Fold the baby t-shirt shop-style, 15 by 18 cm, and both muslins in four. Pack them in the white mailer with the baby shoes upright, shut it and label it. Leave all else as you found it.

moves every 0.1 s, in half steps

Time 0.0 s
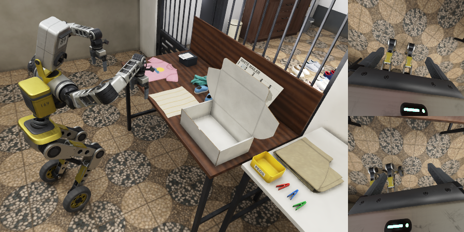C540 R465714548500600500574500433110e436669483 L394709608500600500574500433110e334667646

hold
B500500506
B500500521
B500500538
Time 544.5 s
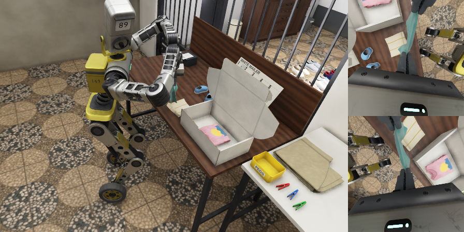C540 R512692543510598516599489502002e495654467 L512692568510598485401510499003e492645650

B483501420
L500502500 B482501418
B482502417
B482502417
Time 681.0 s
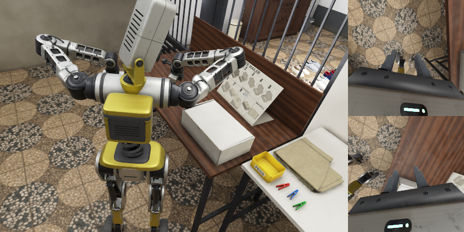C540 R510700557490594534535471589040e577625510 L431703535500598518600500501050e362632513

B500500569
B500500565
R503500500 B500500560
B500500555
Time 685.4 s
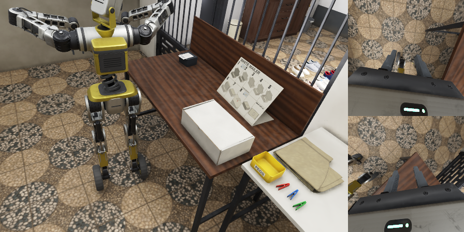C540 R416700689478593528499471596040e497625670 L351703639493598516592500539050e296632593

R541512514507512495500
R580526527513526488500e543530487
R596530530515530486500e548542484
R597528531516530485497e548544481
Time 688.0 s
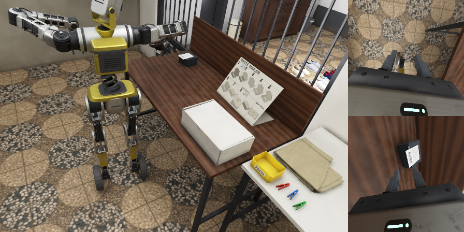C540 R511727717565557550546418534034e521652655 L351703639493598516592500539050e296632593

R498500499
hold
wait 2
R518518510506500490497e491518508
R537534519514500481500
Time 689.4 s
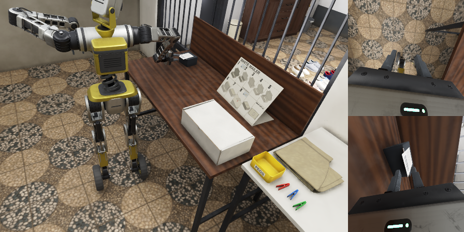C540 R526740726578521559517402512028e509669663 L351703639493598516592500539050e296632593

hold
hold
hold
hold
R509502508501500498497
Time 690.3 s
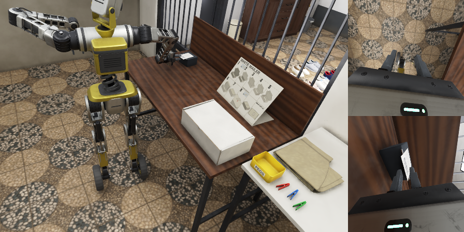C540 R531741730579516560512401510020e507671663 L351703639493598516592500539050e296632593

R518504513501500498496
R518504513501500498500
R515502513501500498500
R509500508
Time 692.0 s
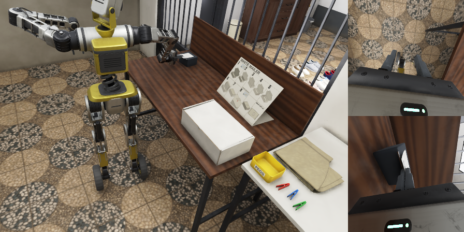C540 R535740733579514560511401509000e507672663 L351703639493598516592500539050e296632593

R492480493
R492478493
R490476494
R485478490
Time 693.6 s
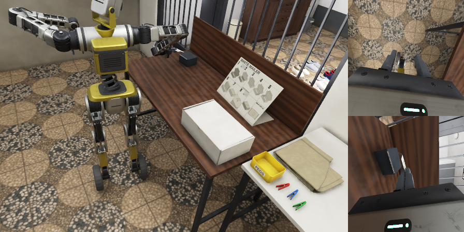C540 R517718718569521569515402515000e522657653 L351703639493598516592500539050e296632593

R408466497496474502500
R397472506496472502500e488492516
R396474508495472503500
R398472507496472502500
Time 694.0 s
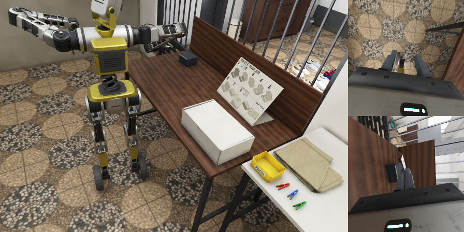C540 R495712718552525581513403522000e521655655 L351703639493598516592500539050e296632593

R398472504496472502500
R397472506495472503500
R397474506495472503500e475494526
R397474503497472503500e471488530
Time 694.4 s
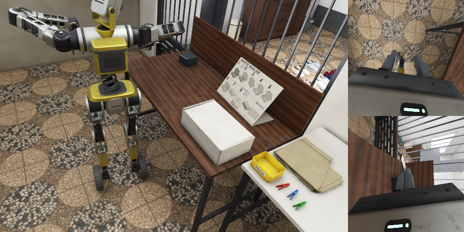C540 R472706719534529590510404528000e516654660 L351703639493598516592500539050e296632593

R397474500497470503500
R401482489496470502500
R407492473496472499500
R408494465497472500500
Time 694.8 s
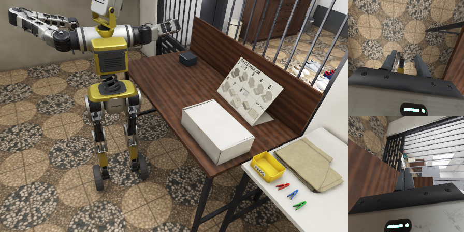C540 R451703715513532594504405532000e509654666 L351703639493598516592500539050e296632593

R410494464497472500500e462502525
R410494464497472500500e457494529
R410494464497472500500
R410496464497472500500
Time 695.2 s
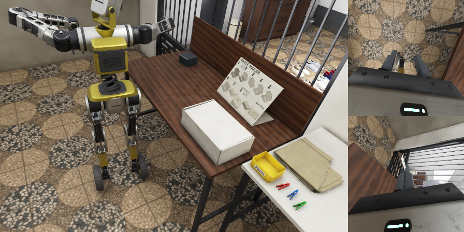C540 R431701707493534594497406534000e500654672 L351703639493598516592500539050e296632593

R410496464497472500500
R410496464496472499500e446498522
R408494463496472499500e446494522
R408494463497472500500e445500518
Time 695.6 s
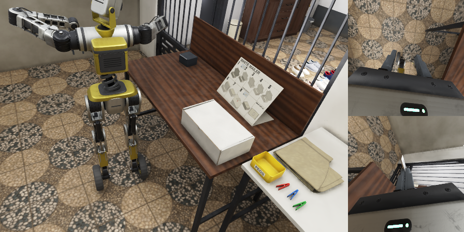C540 R410700699474537589489407535000e488654677 L351703639493598516592500539050e296632593

R417494465497474500500e451502513
R450496478499484502500e469496508
R482498493e489494504
R498500499500498500500
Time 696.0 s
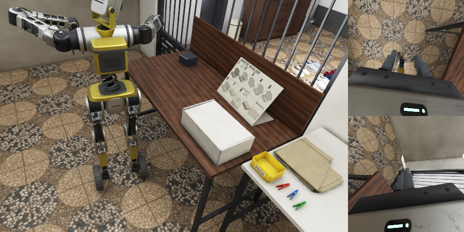C540 R401700695465537586486407534000e481654679 L351703639493598516592500539050e296632593

hold
B499500500
B496500500
B489500500
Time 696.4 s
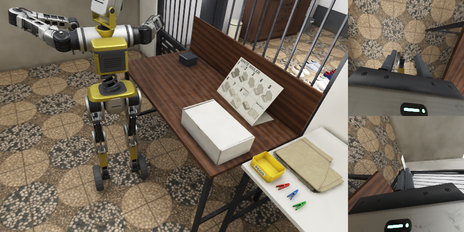C540 R402700694465537586486407535000e481654678 L352703638493598516592500539050e296632592

B480500500
B472500500
B465500500
B458500500
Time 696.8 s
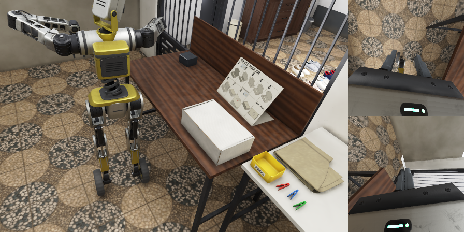C540 R407700682465537586486407535000e485654667 L357703626493598516592500539050e300632582

B451500500
B446500500
B441500500
B437500500
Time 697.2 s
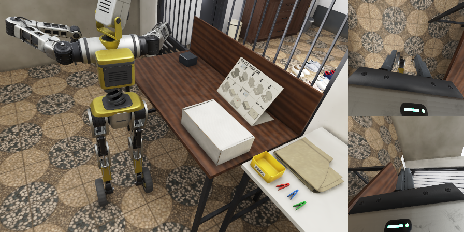C540 R416700659465537586486407535000e494654646 L366703603493598516592500539050e309632560

B434500500
B432500500
B430500500
B430500500
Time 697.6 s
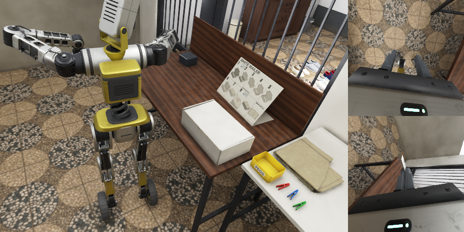C540 R426700634465537586486407534000e505654618 L376703579493598516592500539050e320632532

B431500500
B433500500
B435500500
B438500500
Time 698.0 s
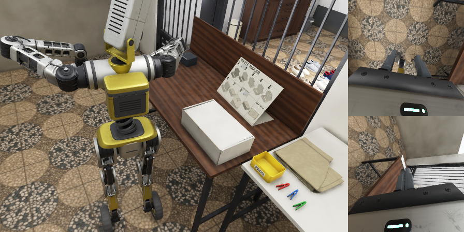C540 R437700607465537586486407534000e517654590 L387703551493598516592500539050e331632505

B442500500
B448500500
B454500500
B460500500
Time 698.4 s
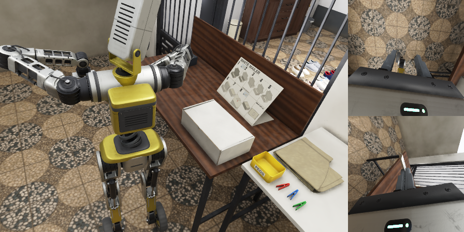C540 R447700583465537586486407534000e526654569 L397703527493598516592500539050e340632483

B467500500
B474500500
B482500500
B490500500
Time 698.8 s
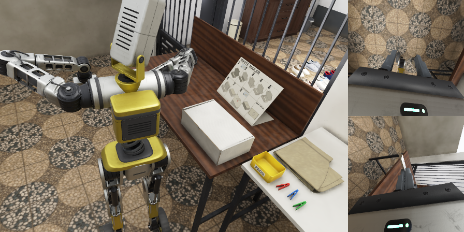C540 R451699573465537586486407534000e530654557 L401703517493598516592500539050e345632472

B497500499
B501500494
B501500487
B500500479
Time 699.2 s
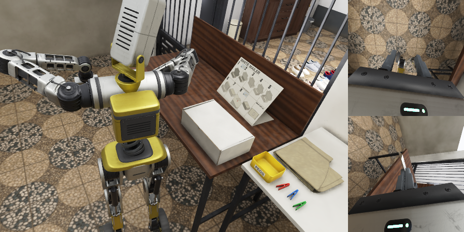C540 R454700574467537587487407535000e532654556 L402703519494598516593500536050e345632473

B499500472
R502500501 B499500465
R502500501 L502500501 B500500459
B500500452
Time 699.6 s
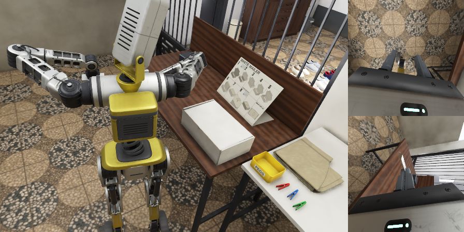C540 R468700574477537590491407536000e543654548 L411703526496598517597500525050e348632486

B500500446
B500500441
R501500498 B500500436
B500500431
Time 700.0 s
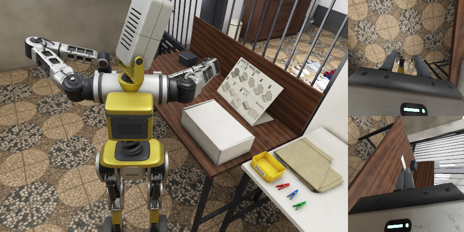C540 R488700573492537592497407537000e559654534 L423703535499598517600500510050e357632507

B500500427
B500500424
L502500501 B500500422
R502500501500502500500 B500500420
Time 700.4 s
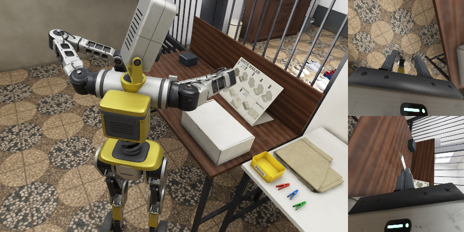C540 R519700564516537591506407537000e576654510 L447703544503598517599500483050e372632531

B500500418
B500500417
B500500417
B500500418
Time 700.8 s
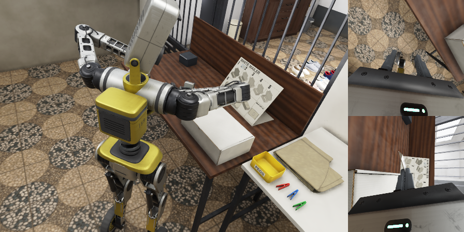C540 R543700550537537585515407534000e587654482 L468703546507598516592500462050e396632553

B500500419
B500500421
B500500424
B500500427
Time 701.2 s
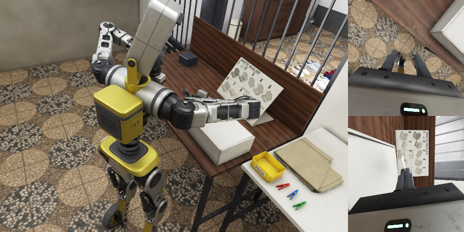C540 R564700529556537574523407530000e591654452 L491703543510598514581500441050e422632567

B500500431
B500500435
B500500440
R499500502 B500500445
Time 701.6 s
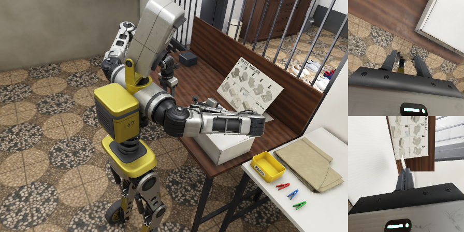C540 R578700508570537561528407525000e588654428 L508703537513598512567500426050e446632574

L497500500 B500500451
B500500457
B500500464
B500500471
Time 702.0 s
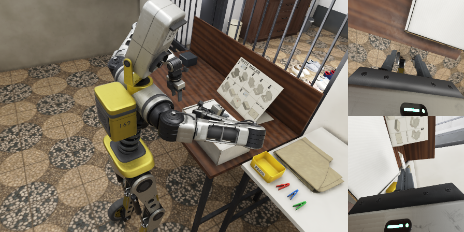C540 R585700492578537550531407520000e584654412 L520703530515598510556500417050e463632576

B500500478
R499500502 B500500485
R499500502500498500500 L499500502 B500500493
hold
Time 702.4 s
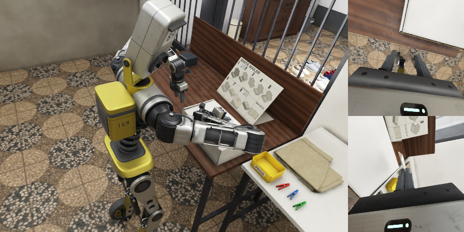C540 R586700487579537548532407519000e582654406 L523703528515598509552500415050e469632576

hold
hold
hold
R492506522 L531500513
R485514542 L563500525501502498497
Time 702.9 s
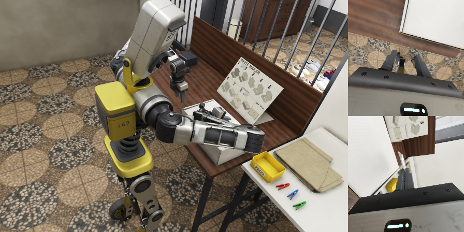C540 R585700489579537548532407519000e582655408 L525703530515598509552500415050e469632576

R482518551500502500500 L576502531
R481516550 L574500530
R479514548e492514562 L572500530501500498500e535498488
R481516550 L573500529503502497500
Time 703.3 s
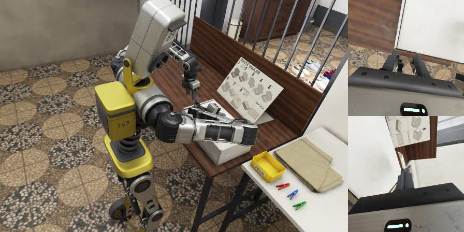C540 R581703499580537547532407519000e580659422 L540703535515598509552500414047e477633574

R481516550500502500500 L574498530
R481516550 L574500530500502497497
R481514550 L572500530
R482516545 L571500527503502497500
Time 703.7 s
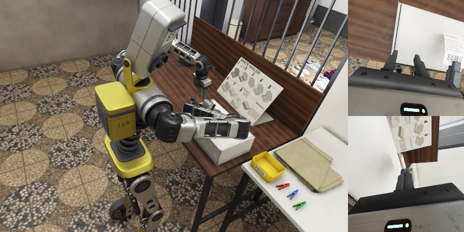C540 R577707511580537547532407519000e577663434 L558703543517598510550500414044e486635570

R489522528 L570512513e549506471
R496528510500500500500 L571524501
R500532500 L569528494
R500528500e496508505 L565526493
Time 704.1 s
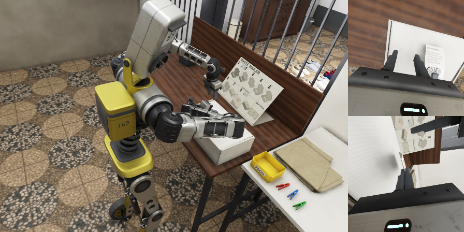C540 R575713515580537546532407519000e574667437 L573708545517598511550501413044e497638563

R500516500 L539516494
L513506498
hold
hold
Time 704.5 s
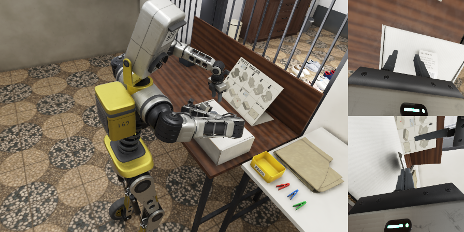C540 R575715515580537547532407519000e574668438 L578710544518598511550500413044e501641560

hold
hold
R500510500500502500500 L509504489
R502518501500504500500 L521508479
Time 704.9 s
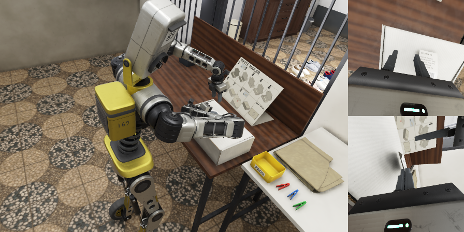C540 R575715515580537546532407519000e574668438 L579710544518598511550500413044e502641559

R498518499 L524512476
R495516496 L520512477
R491516495501500498500 L517512478
R490514496 L518512476
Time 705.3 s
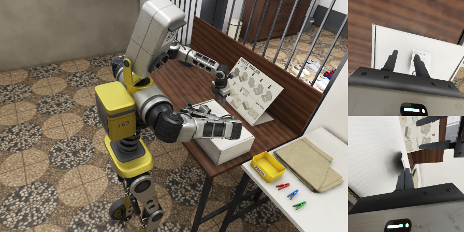C540 R574720514581537545532407518000e572671439 L584713538518598511550500413044e507643554

R493514496501500498500 L519514474
R493516496500500497500 L519516472
R493518496501500496500 L519516472
R493516496 L518516473
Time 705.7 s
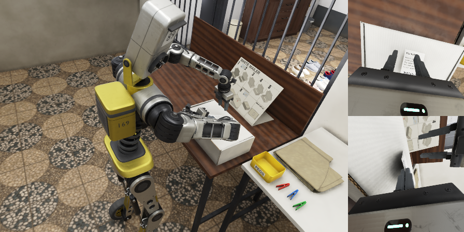C540 R573723514582535545530406517000e571674439 L588716532518598511550500413044e511646549

R495512496501500498500 L511518475
R497510497501500498500 L506520478e512504484
R498510499501500498500 L504520483
R497510500503500497500 L506518481
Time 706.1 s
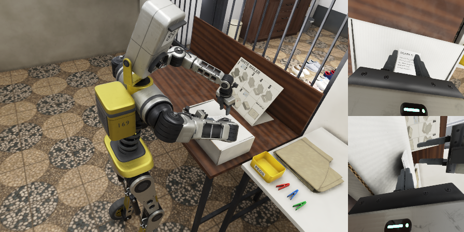C540 R572725513583533546529406516000e570676440 L590720527518598511550500413044e514648544

R497510500 L504520480
R498508499500500497500 L503518481
R498506499 L501510490
R498502499 L501504496
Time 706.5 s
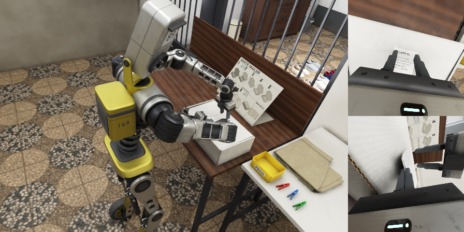C540 R572727513583531546527405515000e569677440 L591723524518598511550501413044e516650542

hold
L500500500
hold
hold
L500522500
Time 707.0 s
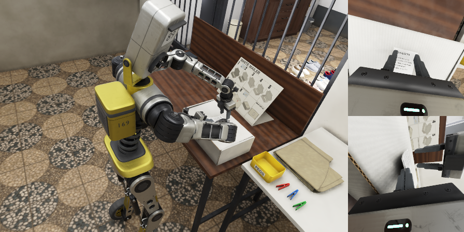C540 R571727513583531546527405515000e569677440 L591724524518598511550500413044e516650542

L500544500
L500538500
L502518501
L500510500
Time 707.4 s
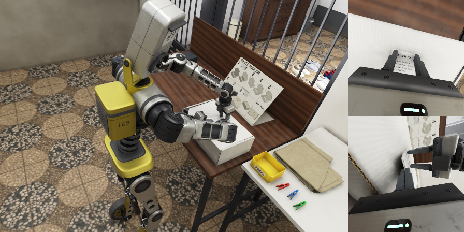C540 R571727513583531546527405515000e569677440 L591730524518598511550500413044e516655541

L500512500
hold
hold
R500502500500500500500
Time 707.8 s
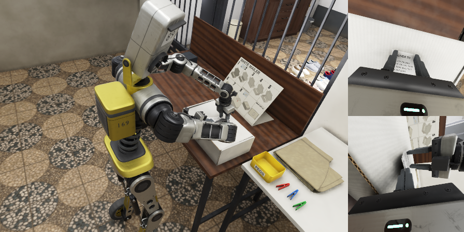C540 R571727513583531546527405515000e569677440 L591731524518598511550500413044e516655540

hold
R500500500
hold
R500500500500500500510
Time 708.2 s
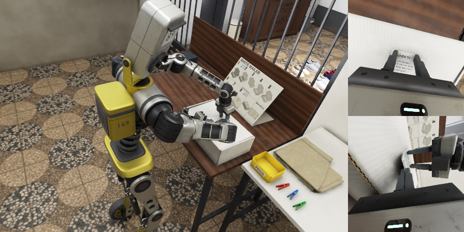C540 R571727513583531546527405515000e569677440 L591731524518598511550500413044e516655540

R500500500500500500508
hold
hold
R500500500500500500507
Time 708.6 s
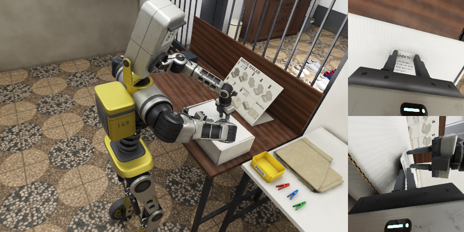C540 R571727513583531546527405515006e569677440 L591731524518598511550500413044e516655540

hold
R500500500
hold
R500500500
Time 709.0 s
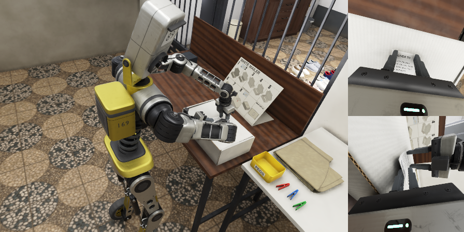C540 R571727513583531546527405515013e569677440 L591731524518598511550500413044e516655540

R493496496
R484494491
R479494487e499498504
R479494487
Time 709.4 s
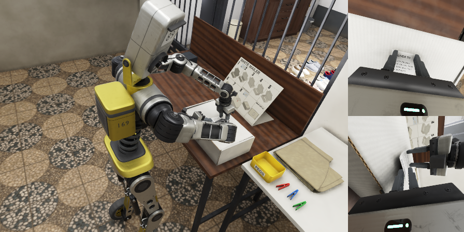C540 R568726511583531546527405515013e569677440 L591731524518598511550500413044e516655540

R479492487
R479494490
R488496495
hold
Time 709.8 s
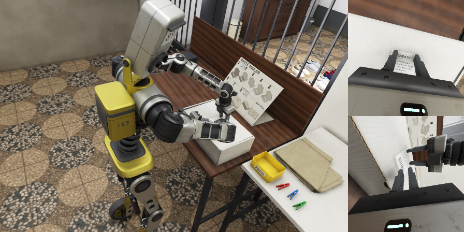C540 R564724509583531546527405515013e569678441 L591731524518598511550500413044e516655540

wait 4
R503502500
hold
hold
R502502501
hold
R504500495499500502506
